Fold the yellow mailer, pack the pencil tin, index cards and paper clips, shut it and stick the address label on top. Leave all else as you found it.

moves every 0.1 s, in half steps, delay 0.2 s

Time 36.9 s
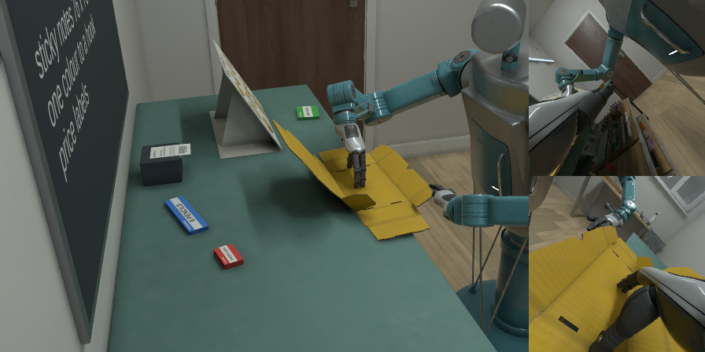C527 R552684611498600498511498401096t515487623i521606624m503606625e578669690 L597696563491592538520539410027t555396574i527357597m505350607e652636477

Rm503499502 L432484483487498496500m496494491
L433502481489498496500m495495492
Rm504497502 L440516484490498497500m495496493
Rm505495502 L456520486492496498500m494497494
Rm504494502 L475516492m493499496
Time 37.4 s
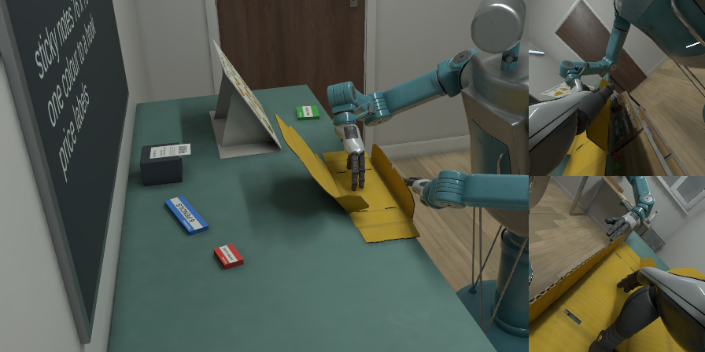C527 R552685611498600499510499400096t515488623i521606624m499612625e579669690 L583689559493596528520529406030t555396574i527357597m508345601e641631479

Rm504493502 L497508497499496497500m493499495
Rm505492502 L515498500503496499500m492499495
Rt500501500m505492502 L536494499504496499500m492503501
Rm506491502 L559496493508496500500m492502502
Rm506490503 L568506477511498499500m494503504
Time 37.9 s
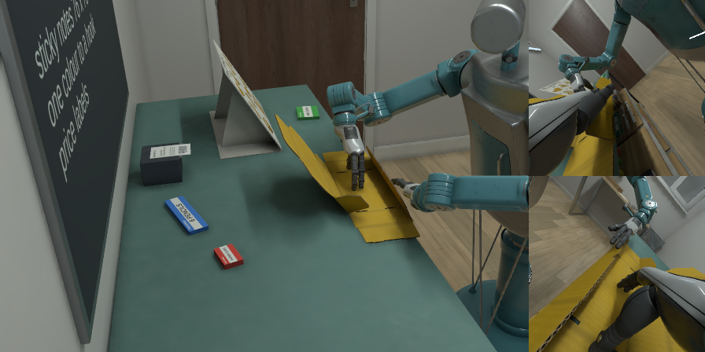C527 R551685611498600498509499400096t515487623i521606624m500611624e578669690 L581690558493596527520528406032t555396574i527357597m505342593e641631479

Rm506489503 L564522457511498499500m496502503
Rm507488503 L551530443504498499500m498502503
Rt499502501m507487504 L539524435496500499500m501501503
Rm507486504 L525510439489500496500m505501504
Rm507486504 L514498454487500496500m505499502
